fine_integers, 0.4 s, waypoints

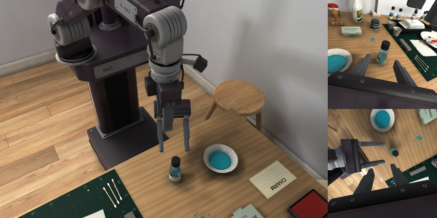R 527 -107 211, 0 0 -100, 95 -30 0, 47. L 538 -80 77, 76 -42 -50, -49 -87 0, 64. Camera 935 -369 727, -60 38 -71, 54 84 0
52674,-10683,21053,25335,18556,-8,4748,53800,-7990,7727,24374,-6350,14092,6443

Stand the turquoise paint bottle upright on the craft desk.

52693,-10689,21054,25330,18555,0,4748,52604,-7348,8615,24365,-6349,14102,6443
